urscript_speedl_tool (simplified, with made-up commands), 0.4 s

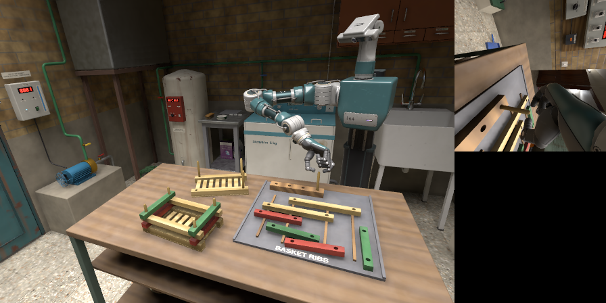R 328 456 846, -16 75 -65, 97 1 -23, 14, tips 17 26 106, 17 67 108, 6 43 74, -10 40 66, -22 39 59. Base. Camera 1427, -2 38 93, 100 6 0

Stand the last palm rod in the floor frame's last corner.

speedl(in_tool([0.010, 0.000, 0.024, 0.00, -0.01, 0.01]), a=5)
rq_move(218)
set_thumb([0.000, 0.000, 0.000])
set_index([0.000, 0.000, 0.000])
set_middle([0.000, 0.000, 0.000])
set_ring([0.000, 0.000, 0.000])
set_little([0.000, 0.000, 0.000])
set_base([0.000, 0.000, 0.000])
